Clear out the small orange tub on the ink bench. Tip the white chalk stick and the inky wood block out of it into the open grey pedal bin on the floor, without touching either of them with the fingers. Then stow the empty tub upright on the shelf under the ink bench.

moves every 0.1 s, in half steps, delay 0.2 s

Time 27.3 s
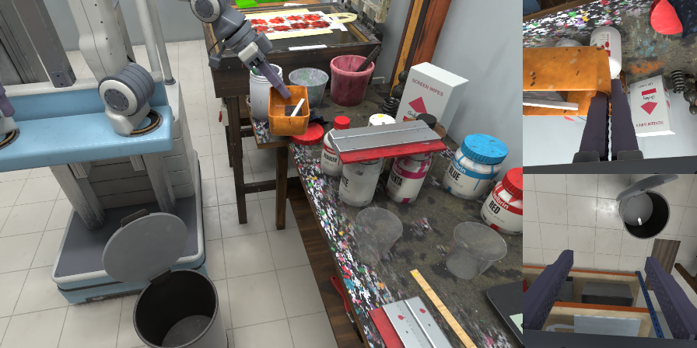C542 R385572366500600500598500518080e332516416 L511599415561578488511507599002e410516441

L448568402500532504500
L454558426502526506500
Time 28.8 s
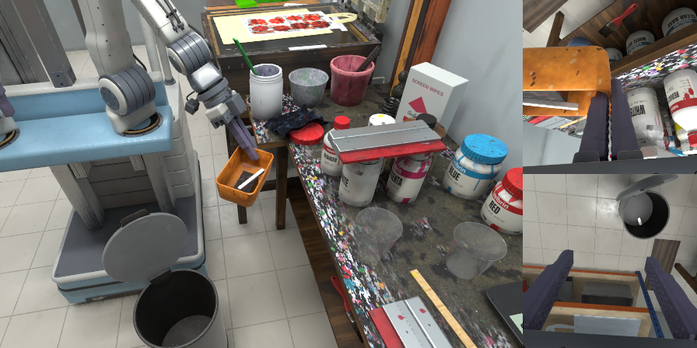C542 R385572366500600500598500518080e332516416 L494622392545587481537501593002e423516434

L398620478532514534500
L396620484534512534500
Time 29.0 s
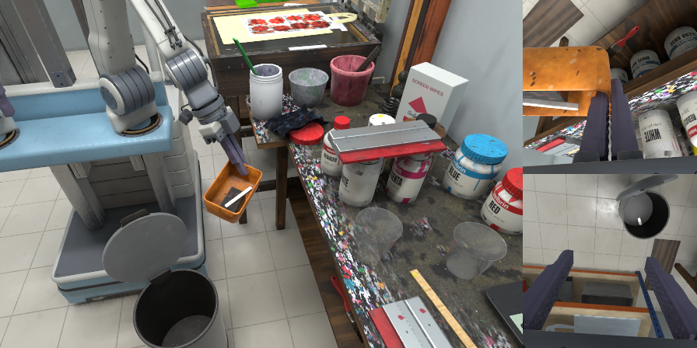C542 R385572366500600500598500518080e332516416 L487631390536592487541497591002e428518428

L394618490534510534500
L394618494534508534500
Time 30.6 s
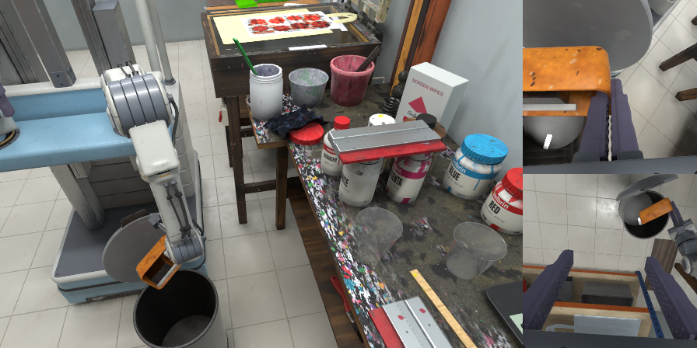C542 R385572366500600500598500518080e332516416 L439691387464572560556466575002e453577369

L486520488528480540500
L488514488526478540500
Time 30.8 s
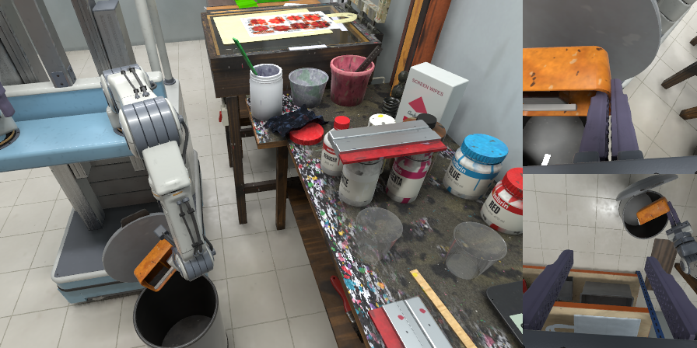C542 R385572366500600500598500518080e332516416 L437693386452560564556465575002e455587368

L488508486524476540500
L488502486524474540500
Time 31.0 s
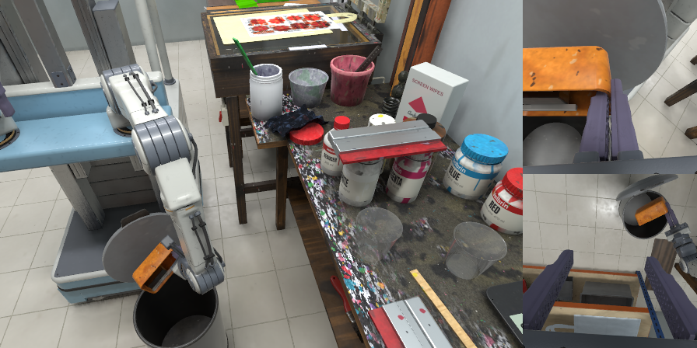C542 R385572366500600500598500518080e332516416 L436695385442549565556465575002e458596369

L486498484522474540500
L486496486522474538500
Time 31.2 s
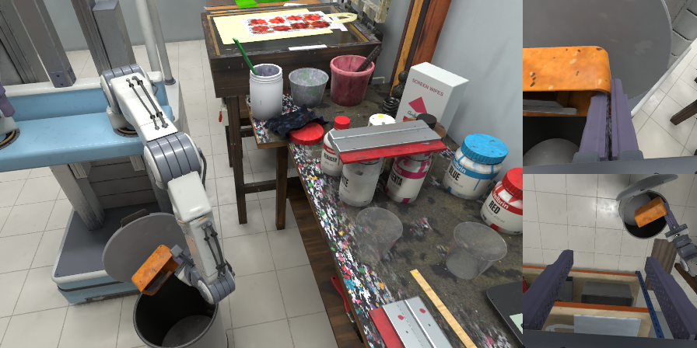C542 R385572366500600500598500518080e332516416 L435695384435541565555466576002e460605370

L486494486520474536500
L486494490518476534500
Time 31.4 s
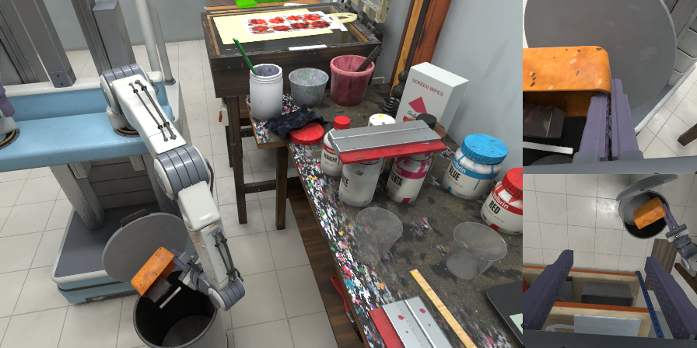C542 R385572366500600500598500518080e332516416 L434695383425526561552467579002e462614373

L488494492514480528500
L492494496508486520500
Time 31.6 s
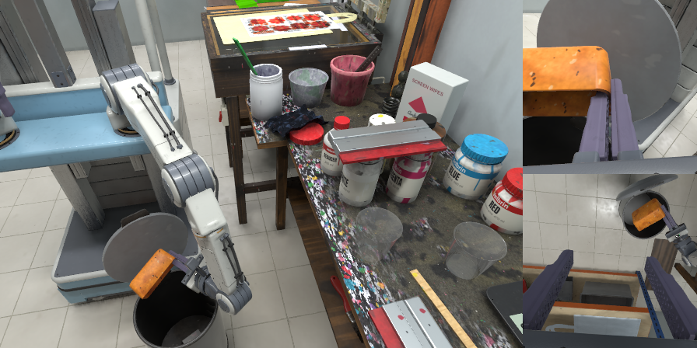C542 R385572366500600500598500518080e332516416 L433695382419516556550467580002e463621375

L496496498504492512500
hold
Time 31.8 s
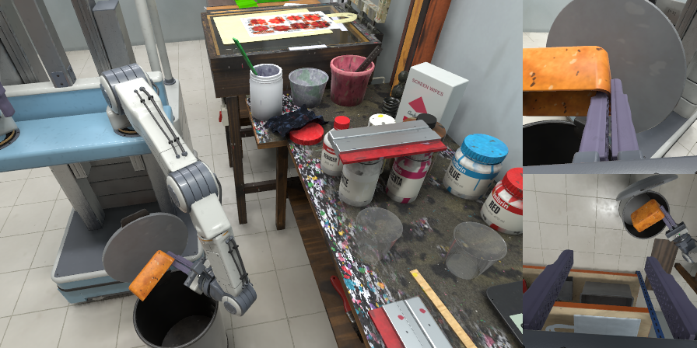C542 R385572366500600500598500518080e332516416 L432694381416509554548468581002e463626378

L498500500
hold
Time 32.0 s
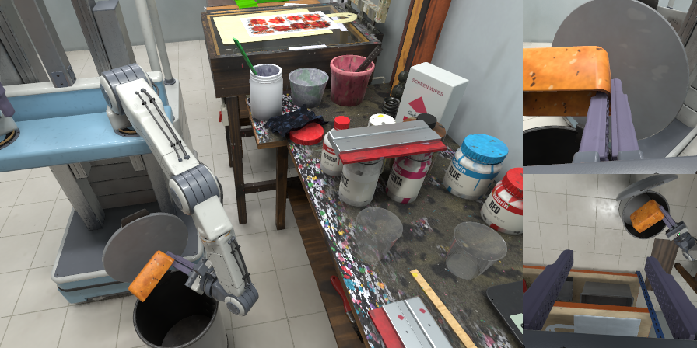C542 R385572366500600500598500518080e332516416 L432694381415506552548468582002e463627378

hold
L510506498496496492500
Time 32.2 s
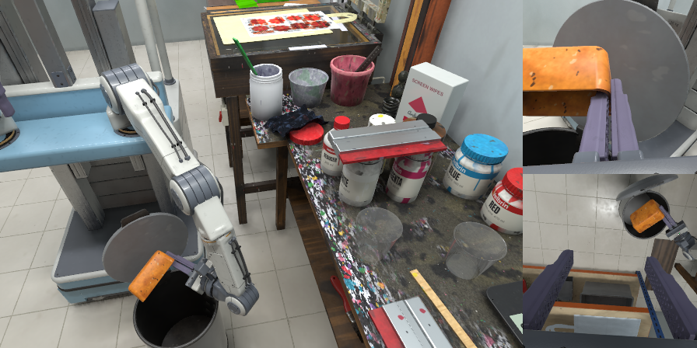C542 R385572366500600500598500518080e332516416 L432694381415506552548468582002e463628378

L520514496492492482500
L536522496486488472500
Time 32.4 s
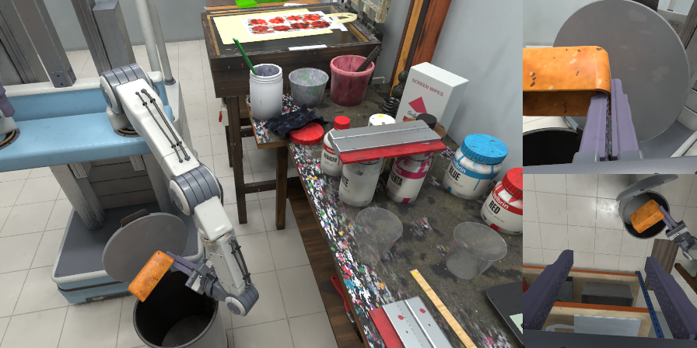C542 R385572366500600500598500518080e332516416 L432694381414506551547468582002e463627378

L546528496482486464500
L554530496478486458500
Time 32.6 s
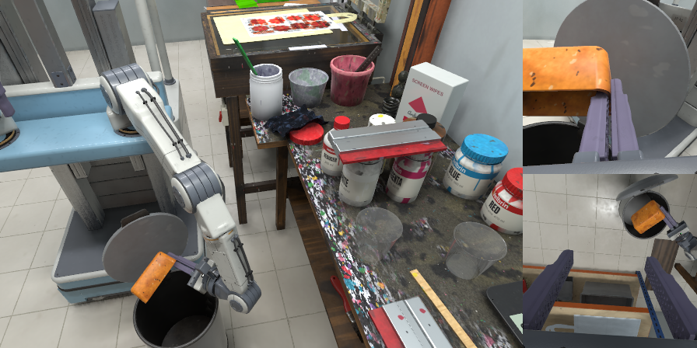C542 R385572366500600500598500518080e332516416 L434696381414514548542468585002e466624379

L558532496478486456500
L560532496478486454500
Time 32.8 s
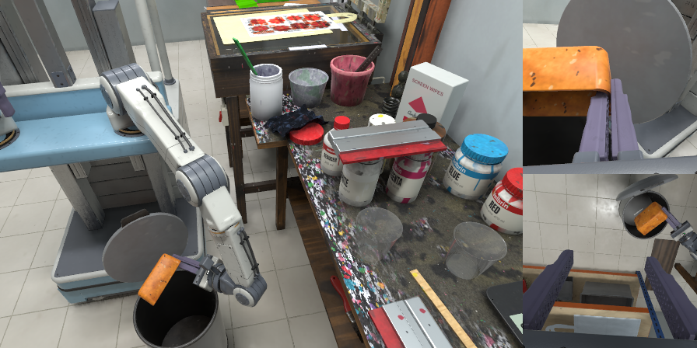C542 R385572366500600500598500518080e332516416 L438698380414526544535469588002e469618380

L562532496478484454500
L564530496478484454500
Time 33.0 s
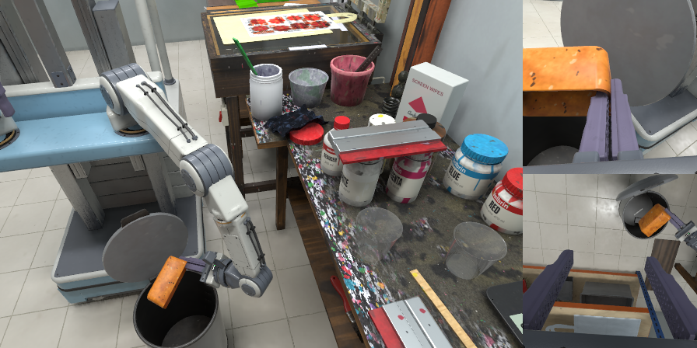C542 R385572366500600500598500518080e332516416 L443701380416539538528470591002e472612381

L566530498478486454500
L566530500478486454500
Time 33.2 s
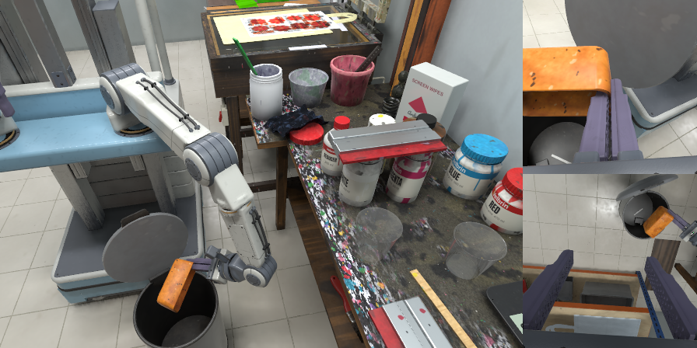C542 R385572366500600500598500518080e332516416 L449704380421554530518474595002e475605382

L566530502478486454500
L568530504480486454500
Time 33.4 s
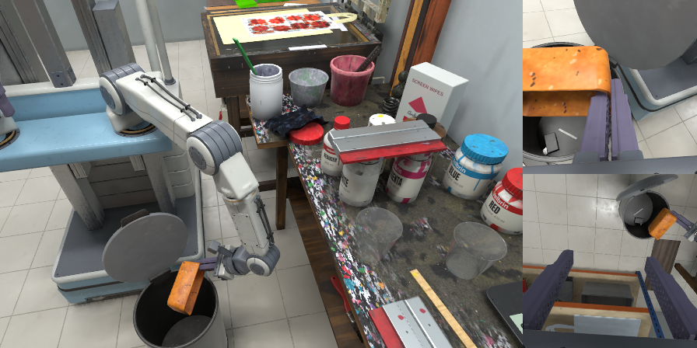C542 R385572366500600500598500518080e332516416 L453706380426563525513477596002e477600384

L568528504480486454500
L570530506482486452500
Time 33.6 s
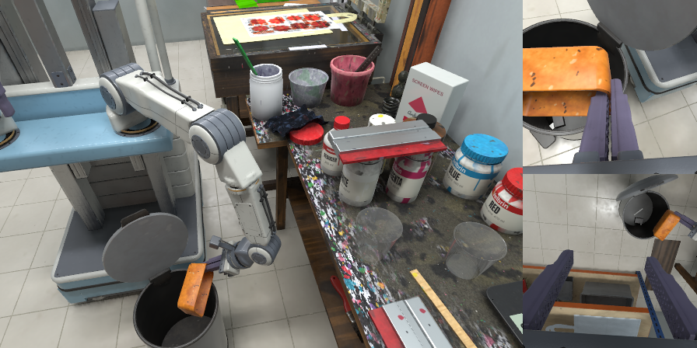C542 R385572366500600500598500518080e332516416 L460709380436575517505483598002e479594386

L572530508484488452500
L574530512486488450500
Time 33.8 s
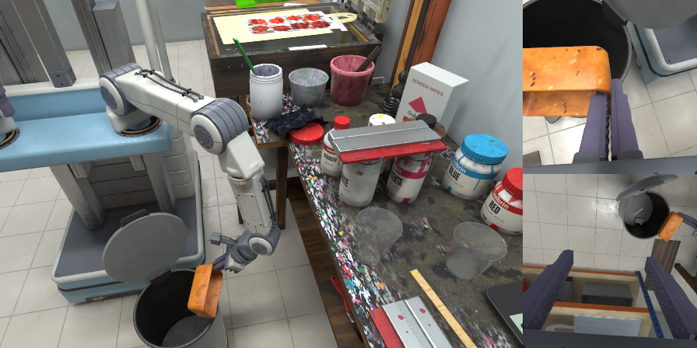C542 R385572366500600500598500518080e332516416 L465712380446583510499488599002e480590388

L576530514488488450500
L576530516490488450500
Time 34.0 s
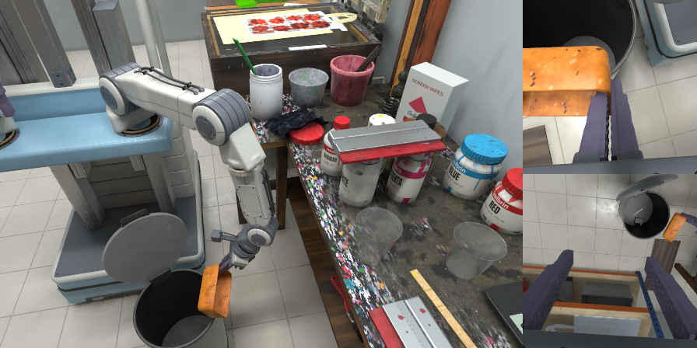C542 R385572366500600500598500518080e332516416 L470714381454589506496491599002e481587390

L578532518492490448500
L580530520496490448500
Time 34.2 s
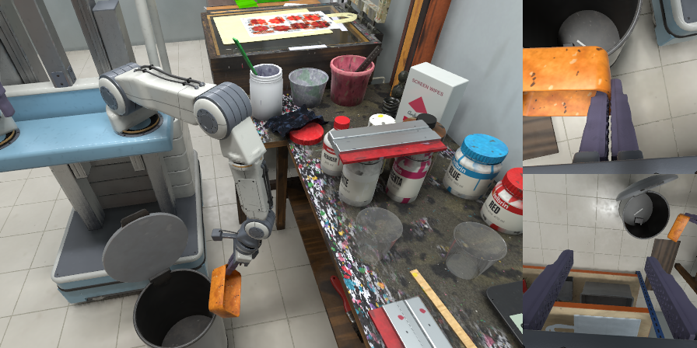C542 R385572366500600500598500518080e332516416 L476716382467594502491495599002e482585392

L582528524498490448500
L582524524500490450500
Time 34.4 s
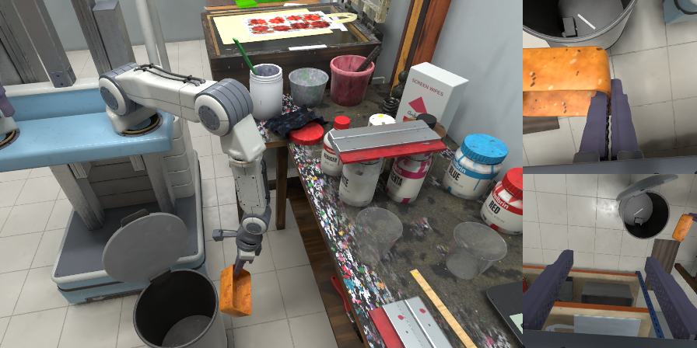C542 R385572366500600500598500518080e332516416 L483719384484599499487499599002e482584392

L578520524504492454500
L578516524506492456500
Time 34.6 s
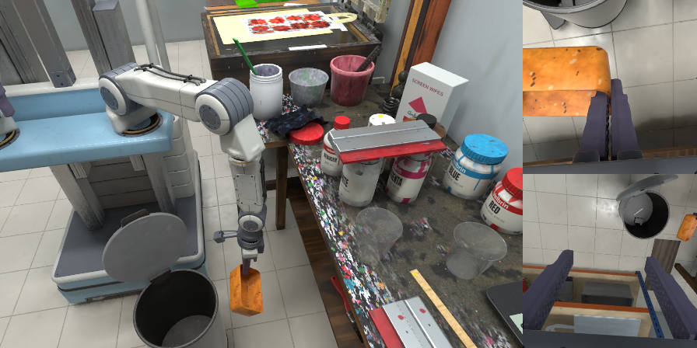C542 R385572366500600500598500518080e332516416 L488721385494600498485501599002e483585393

L582514526510492454500
L586512530514492452500
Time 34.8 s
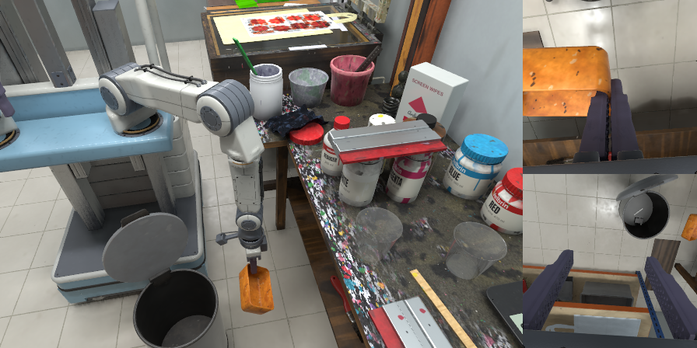C542 R385572366500600500598500518080e332516416 L496723387509600500483502598002e483586393

L588510530516490450500
L588506532516490450500
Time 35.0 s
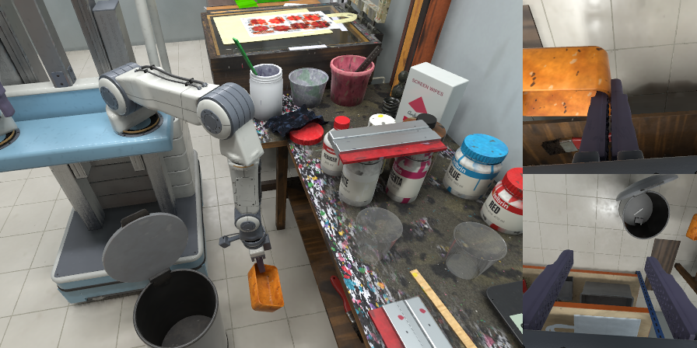C542 R385572366500600500598500518080e332516416 L503724389522597504480501598002e482588392

L588504532518490450500
L586500530518490452500
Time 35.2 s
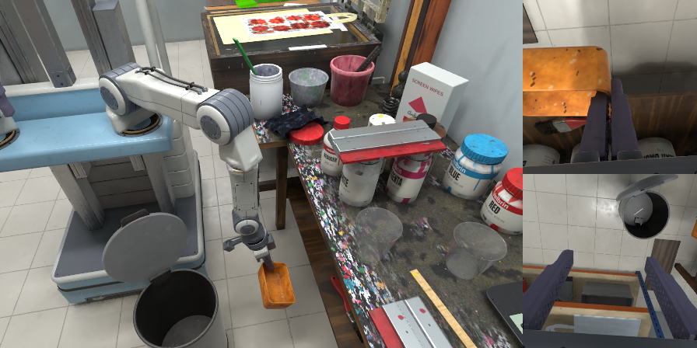C542 R385572366500600500598500518080e332516416 L510724392535593509477499597002e482591391

L584496528518490454500
L572494526516492458500
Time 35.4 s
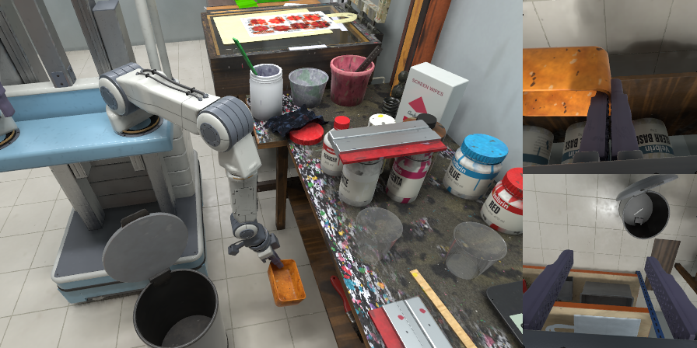C542 R385572366500600500598500518080e332516416 L516725394544589513475498597002e482595390

L558494522514494466500
L538496516510496476500
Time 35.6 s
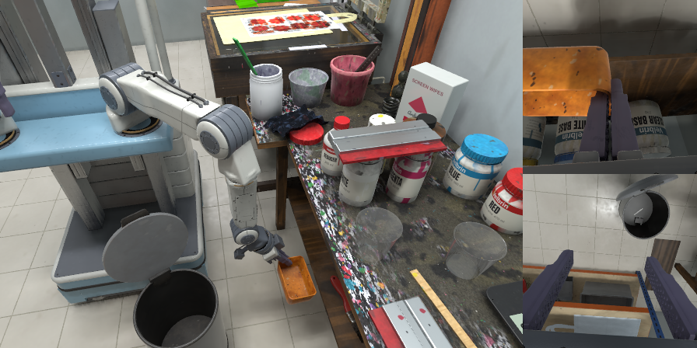C542 R385572366500600500598500518080e332516416 L523724396556580519472496596002e481599389

L522496508
hold
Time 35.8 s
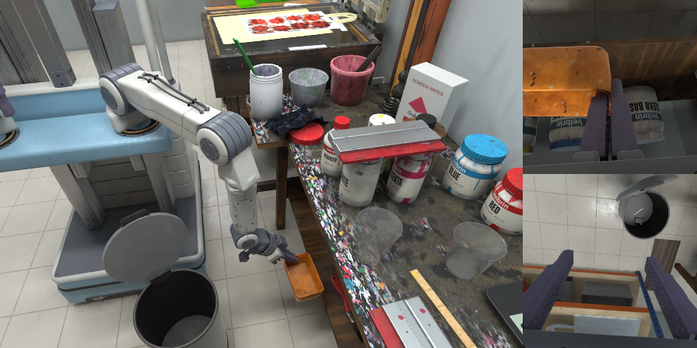C542 R385572366500600500598500518080e332516416 L526724398561576522471496595002e481602389

hold
hold
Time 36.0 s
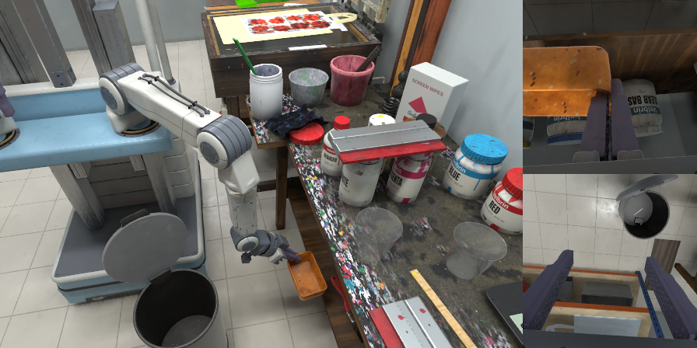C542 R385572366500600500598500518080e332516416 L527724398562575523470495595002e481603389

L512508520498492498500
L526518544498486498500
L542530574494478500500
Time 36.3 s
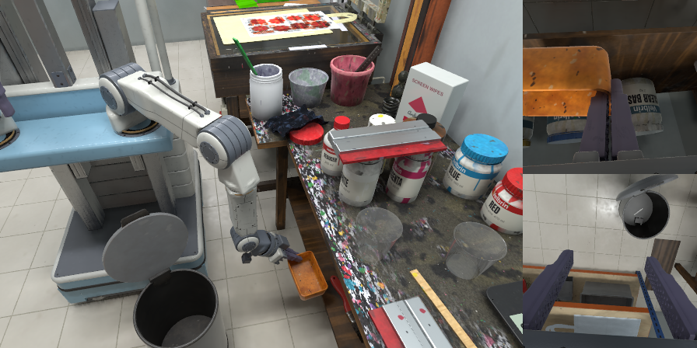C542 R385572366500600500598500518080e332516416 L527724398562575523470496595002e481603389

L552536592492474500500
L560540604490470500500
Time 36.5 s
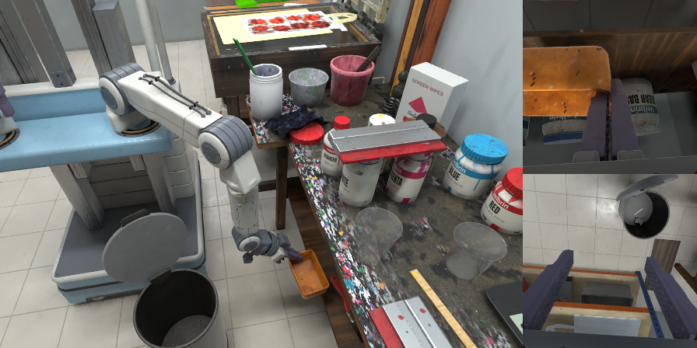C542 R385572366500600500598500518080e332516416 L530726403561575526465497593002e483605392

L562544612490468498500
L560548614490466498500
